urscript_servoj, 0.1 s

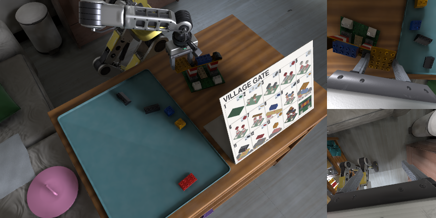R joints 43 97 -22 128 -73 103 -144, 281 -371 887, 0 0 -100, 0 -100 0, 110. L joints 135 25 60 121 53 76 -73, -13 510 914, 1 0 -100, 98 -17 1, 63. Torso joints 238. Base. Camera 404 1065 1735, -25 -44 -86, -83 56 -4
servoj([0.7455, 1.6992, -0.3901, 2.2302, -1.2691, 1.7916, -2.5185]) # right
rq_move(0) # right
servoj([2.3498, 0.4445, 1.0460, 2.1167, 0.9189, 1.3257, -1.2689]) # left
rq_move(110) # left
set_torso([0.238])
set_base([0.000, 0.000, 0.0000])

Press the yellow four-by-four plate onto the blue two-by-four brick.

servoj([0.7454, 1.6986, -0.3893, 2.2306, -1.2698, 1.7926, -2.5178]) # right
servoj([2.4844, 0.5569, 0.9132, 2.0101, 0.8633, 1.3243, -1.3888]) # left
rq_move(133) # left
